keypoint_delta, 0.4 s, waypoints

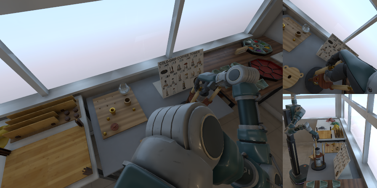R 301 507 407, 1 100 1, -39 0 92, 11, tips 15 33 124, 24 57 125, 6 60 126, -10 43 56, -22 42 51. Base. Head -61 53. Camera 844, 0 80 60, 100 0 0

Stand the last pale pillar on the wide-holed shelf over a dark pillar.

R535514496497500509505500489t501517494i498491496m500491496r499500500l500500500 B500500500 E500500
